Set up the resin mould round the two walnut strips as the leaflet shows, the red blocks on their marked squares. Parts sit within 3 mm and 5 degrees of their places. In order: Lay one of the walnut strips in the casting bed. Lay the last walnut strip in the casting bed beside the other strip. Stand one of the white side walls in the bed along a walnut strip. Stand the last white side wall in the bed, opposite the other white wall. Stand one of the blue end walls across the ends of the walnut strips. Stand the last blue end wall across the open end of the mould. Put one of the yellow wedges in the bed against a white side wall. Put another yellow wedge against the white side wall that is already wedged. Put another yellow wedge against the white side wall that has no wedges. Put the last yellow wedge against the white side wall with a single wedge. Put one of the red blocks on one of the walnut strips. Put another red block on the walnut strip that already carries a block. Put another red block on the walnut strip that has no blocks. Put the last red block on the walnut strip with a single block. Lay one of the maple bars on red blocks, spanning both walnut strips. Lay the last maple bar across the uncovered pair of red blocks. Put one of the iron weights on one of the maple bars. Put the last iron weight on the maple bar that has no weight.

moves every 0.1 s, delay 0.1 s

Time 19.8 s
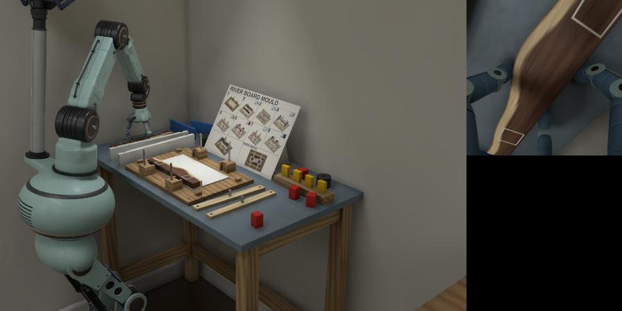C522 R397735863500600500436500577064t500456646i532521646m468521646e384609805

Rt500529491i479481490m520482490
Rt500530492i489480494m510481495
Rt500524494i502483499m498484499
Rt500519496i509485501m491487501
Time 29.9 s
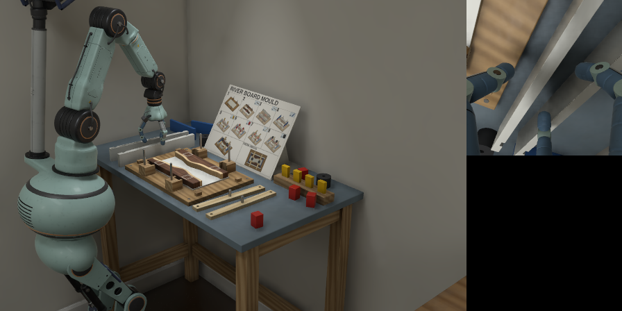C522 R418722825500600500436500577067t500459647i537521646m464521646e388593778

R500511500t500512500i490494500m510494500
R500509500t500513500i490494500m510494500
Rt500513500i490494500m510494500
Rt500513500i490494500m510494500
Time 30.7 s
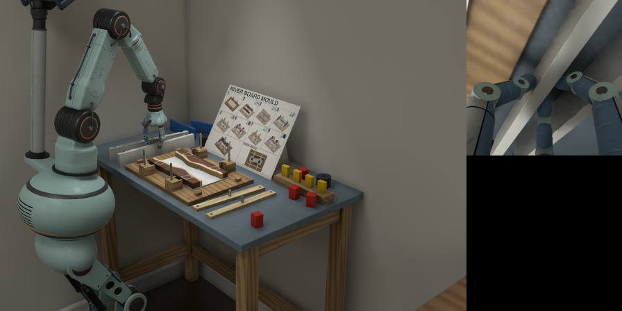C522 R418726825500600500436500577022t500481647i516510647m483510647e390595781

Rt500529482i473483478m528482477
Ri480483484m521483483
Ri481483484m519483483
hold
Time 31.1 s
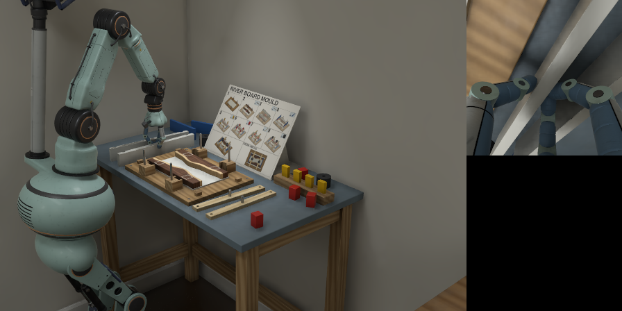C522 R418727825500600500436500577010t500483646i506509641m494509641e390595781

hold
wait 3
R500498500
hold
hold
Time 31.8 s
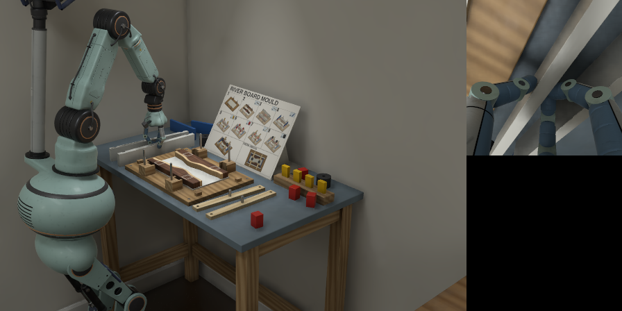C522 R418726825500600500436500577009t500483646i506509641m494509641e390595781

hold
R500492500
R500483499
R499472494500501500500
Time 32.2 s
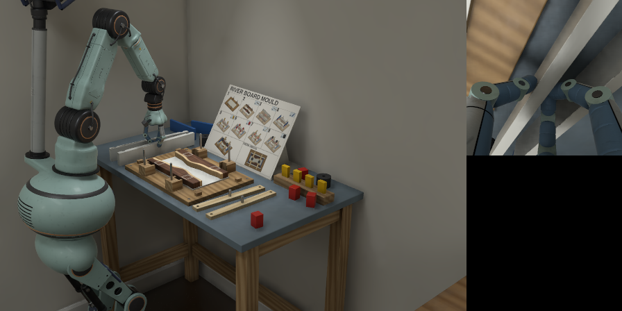C522 R418723825500600500436500577009t500483646i506509641m494509641e388593778

R497467487500503500500
R493470475500510500500
R491477465499518500500
R491485458499527500500
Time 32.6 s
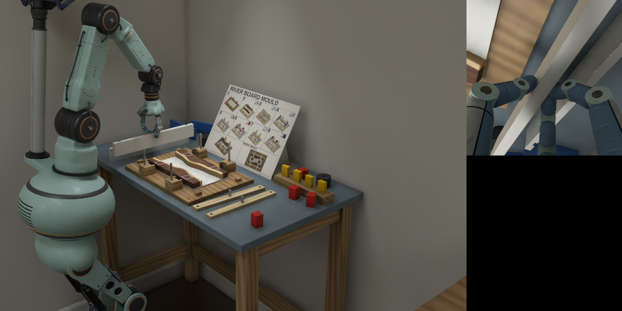C522 R415711815501600500448500586009t500483646i506509641m494509641e380587765

R493492454499533500500
R499496452498535500500
R506496453498535500500
R513497455498536500500
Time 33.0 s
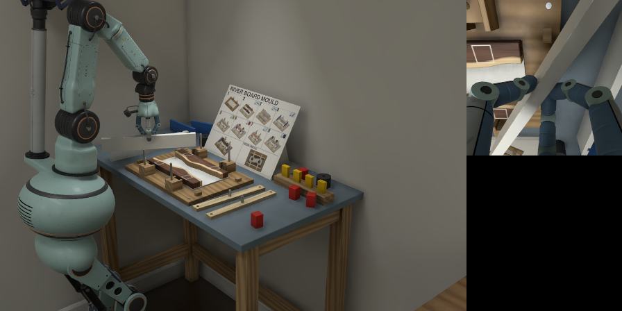C522 R415709795500600499496501600009t500483646i506509641m494509641e372583753

R518498456498536500500
R523498457498536501500
R526498458498536501500
R528499458498535501500
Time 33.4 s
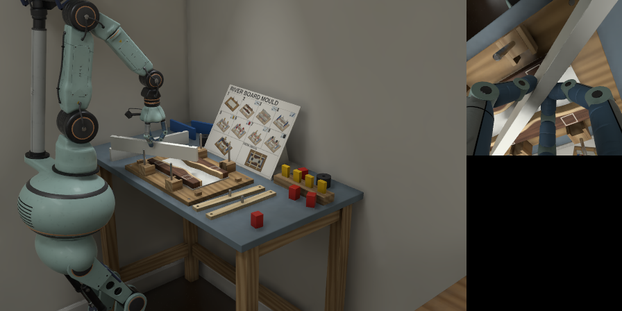C522 R423708777498600498548503588009t500483646i505509641m494509641e371583752

R529500458498532500500
R527502462498523500500
R522504468498514500500
R515505479499506500500
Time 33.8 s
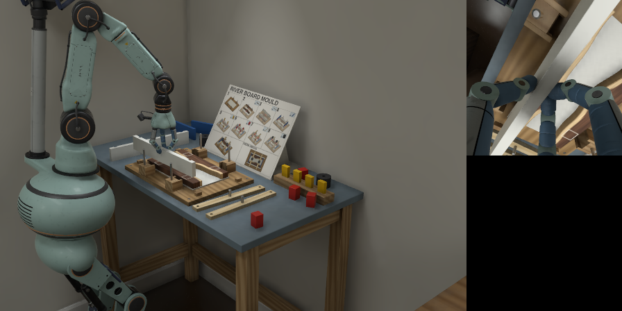C522 R434709761496600497576505565009t500483646i505509641m494509641e377584753

R509506489
R504505496
hold
R500500500
